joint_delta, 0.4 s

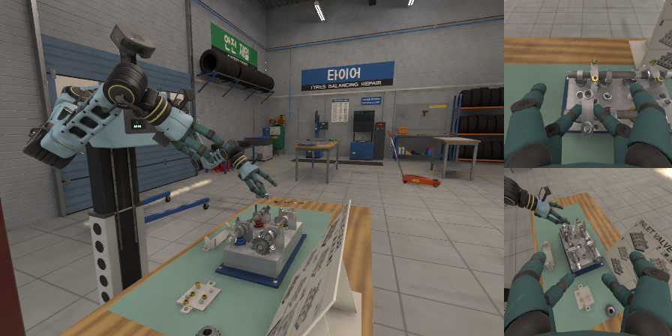R joints 49 41 -16 76 90 -90 36, 593 -256 400, 29 72 -63, 93 -37 0, 112, tips 19 -66 131, 19 66 131, -19 29 131, -19 -29 131. L joints 19 12 -30 99 -4 -71 124, 594 130 206, 71 1 -71, 2 -100 -1, 112, tips 19 66 131, 19 -66 131, -19 -15 134, -19 14 133. Torso joints 867. Base. Camera 961 -772 463, -42 89 -17, 91 42 -1

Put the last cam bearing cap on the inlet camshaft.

R500500500501500500501499m500500500r500500500 L499474479462460518522500t500500499i500500500m500515495r500484494 B500500500
